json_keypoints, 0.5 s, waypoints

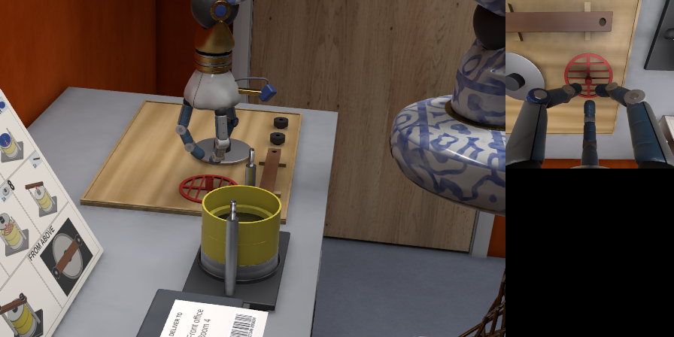R 530 185 880, 0 0 -100, 48 88 0, 22, tips 0 -22 145, 15 9 145, -15 9 145. Base. Camera 309 1409 1459, 11 -89 -44, -99 -14 5
{"arm": {"points": [530.1, 185.3, 999.6, 520.3, 166.8, 879.5, 540.5, 203.7, 879.6], "thumb": [0.0, -21.8, 145.3], "index": [15.3, 8.9, 144.8], "middle": [-15.3, 8.7, 144.8]}, "base": [0.0, 0.0, 0.000]}

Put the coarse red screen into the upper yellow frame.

{"arm": {"points": [532.1, 183.5, 978.3, 520.6, 161.7, 858.3, 544.3, 205.1, 858.4], "thumb": [0.0, -23.0, 146.9], "index": [19.7, 11.3, 146.8], "middle": [-19.8, 11.3, 146.9]}, "base": [0.0, 0.0, 0.001]}
